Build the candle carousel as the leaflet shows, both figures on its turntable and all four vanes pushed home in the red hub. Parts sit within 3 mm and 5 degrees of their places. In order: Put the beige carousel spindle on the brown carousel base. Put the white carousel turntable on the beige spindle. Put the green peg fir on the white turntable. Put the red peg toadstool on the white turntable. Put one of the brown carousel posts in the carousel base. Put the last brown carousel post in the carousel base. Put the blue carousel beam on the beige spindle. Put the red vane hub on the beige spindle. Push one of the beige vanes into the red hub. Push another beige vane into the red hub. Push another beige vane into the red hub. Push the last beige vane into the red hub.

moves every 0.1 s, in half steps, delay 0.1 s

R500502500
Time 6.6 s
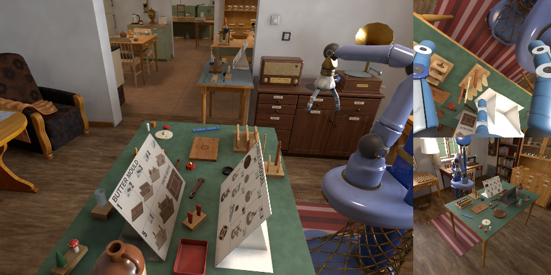C529 R641618547500600499504499400142t500418647i571541647m429541647e698558490

R500498500
R500486500e500484500
R500472500e500466500
R500460500e500458500
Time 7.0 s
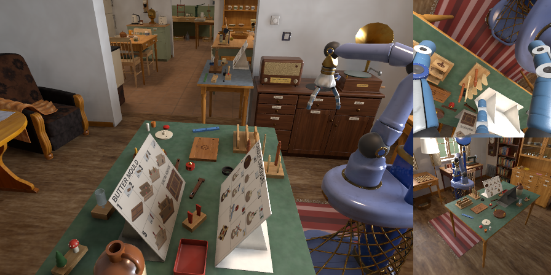C529 R641615547500600499504499400142t500418647i571541647m429541647e698556490

R500452500e498458499
R500452500e498458499
R500460500e500458500
R500462500e500458500
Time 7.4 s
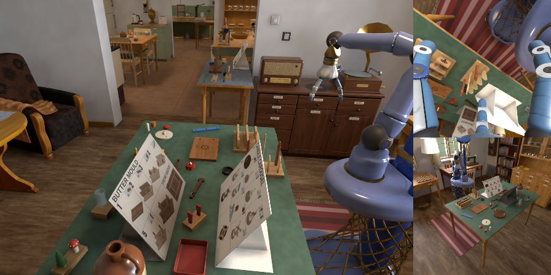C529 R641604547500600499504499400142t500418647i571541647m429541647e698547490

R500460500e500458500
R500462500e500458500
R500462500e500458500
R500464500e498458499
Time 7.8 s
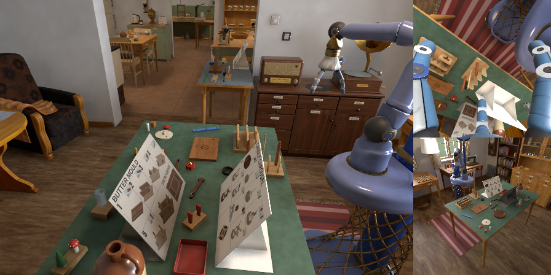C529 R641595547500600499504499400142t500418647i571541647m429541647e698538490

R500472500e500460500
R498486499e500472500
hold
hold
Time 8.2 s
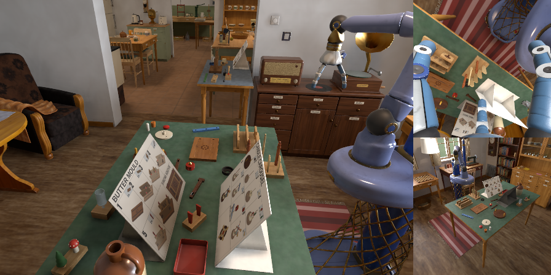C529 R641590547500600499504499400142t500418647i571541647m429541647e698530490

hold
hold
hold
R499502502500502500500
R493502501503506499500
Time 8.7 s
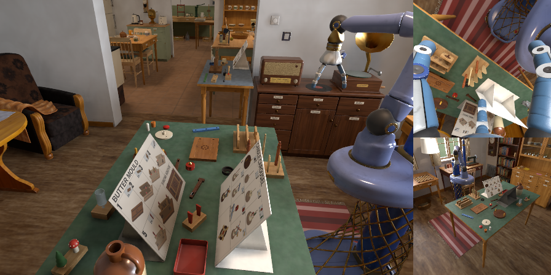C529 R641590547500600499504499400142t500418647i571541647m429541647e698530490

R480502499504516500500
R466502496507526499500
R451504495509536500500
R440510494509546500500
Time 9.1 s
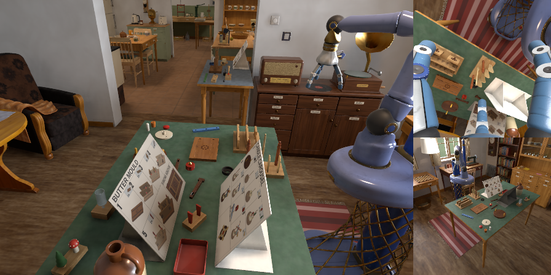C529 R635590547501600504488504401142t500418647i571541647m429541647e695529489

R429516492510554503500e441490487
R420524490511560506500e434492488
R414534487510564507500e430494495
R409546484507568508500
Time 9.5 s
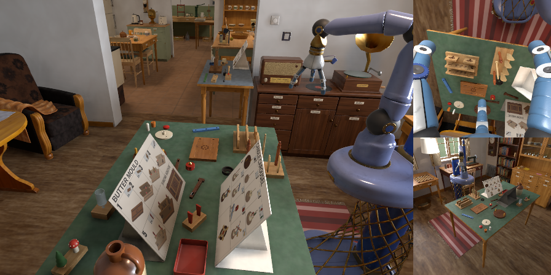C529 R619594545503599510448510415142t500418647i571541647m429541647e682527487

R408558481504570509500
R410566478503572511500
R414572475501572512500e432512514
R420578472496570512500e437516521
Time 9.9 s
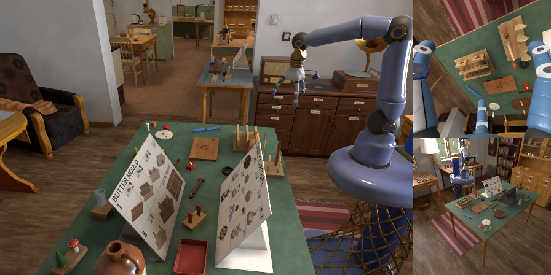C529 R599607541504599513411509456142t500418647i571541647m429541647e664527488

R429580472494568512500e442516524
R437576469493562510500e448516522
R448568470491556509500e457516522
R458560473491550509500e467516521
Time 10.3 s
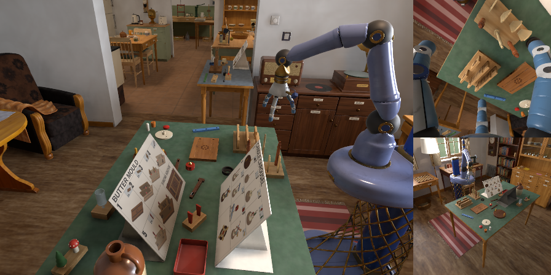C529 R584623534503600507400503504142t500418647i571541647m429541647e650531493

R467550476492542507500e475514518
R476538481494530503500e484510514
R486524488495518502500
R494512495496508503500
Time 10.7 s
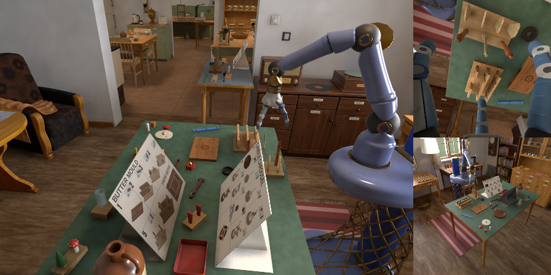C529 R577633529501600501405501532142t500418647i571541647m429541647e642535497

hold
hold
R500502500500500500500
hold
R497512501t500505500i495497500m505497500
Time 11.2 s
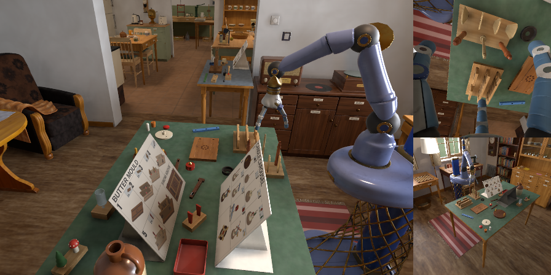C529 R577634529500600500406500534142t500418647i571541647m429541647e642535498

R492528503500502500500t500511500i491495500m509495500
R492530503t500511500i490494500m510494500
R496516500t500509500i491495500m509495500
Rt500507500i491495500m509495500
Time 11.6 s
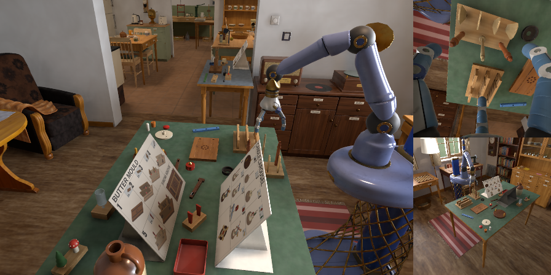C529 R575638529500600500406500535127t500428647i562536647m438536647e639537499

R500502500t500505500i491495500m509495500
Rt500505500i491495500m509495500
Rt500506500i491495500m509495500
Rt500508500i491495500m509495500
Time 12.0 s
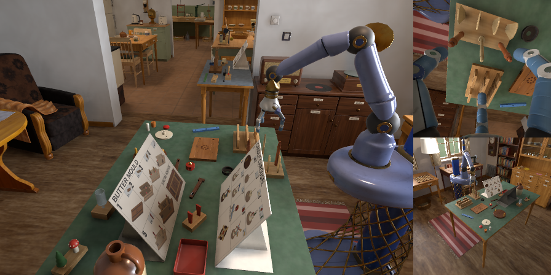C529 R575638529500600500406500535105t500436647i551530647m449530647e639537499

Rt500508500i490494500m510494500
Rt500508500i490494500m510494500
Rt500508500i490494500m510494500
Rt500508500i489494500m511494500
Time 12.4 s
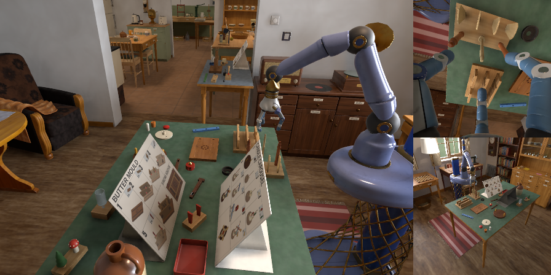C529 R575638529500600500406500535081t500446647i540523647m460523647e639537499

Rt500509500i489494500m511494500
Rt500512499i489493499m511493499
Rt500512499i490494499m510494499
Rt500512500i495497500m505497500
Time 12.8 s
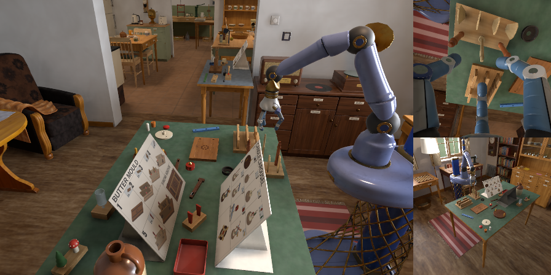C529 R575638529500600500406500535054t500458647i527516647m473516647e639537499

Rt500512500i496498500m504498500
Rt500511500
R500504500t500502499i494497498m506497498
Rt500501500i499500500m501499500
